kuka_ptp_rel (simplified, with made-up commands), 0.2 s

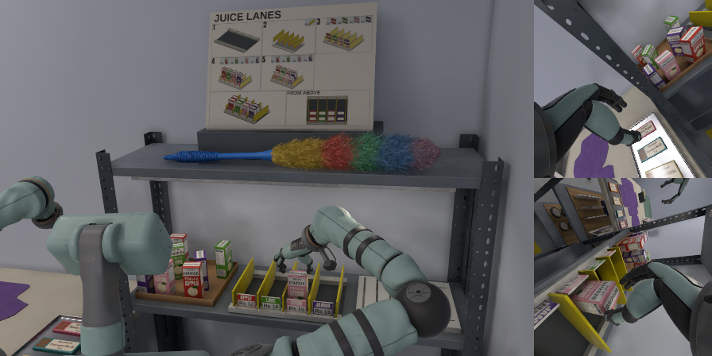R joints 81 110 -47 112 144 -64 -43, 515 -330 105, 46 -11 -88, 24 97 1, 52, tips 12 7 104, 18 72 105, 4 72 105. L joints 122 85 -60 116 130 -109 89, 491 208 188, 0 0 -100, -99 13 0, 48, tips 12 -9 104, 17 -70 105, 4 -70 105. Torso joints 124. Base. Camera -478 -273 648, 96 1 -29, -1 -100 -4

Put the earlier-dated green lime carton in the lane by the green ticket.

R: PTP_REL {A1 1.98, A2 -5.09, A3 1.32, A4 -1.94, A5 -4.29, A6 -2.28, A7 5.77}
R: GRIP(45.9)
R: SET_thumb({thumb_x 0.0, thumb_y 1.1, thumb_z 0.0})
R: SET_index({index_x 0.0, index_y -1.3, index_z 0.0})
R: SET_middle({middle_x 0.0, middle_y -0.2, middle_z 0.0})
L: GRIP(47.8)
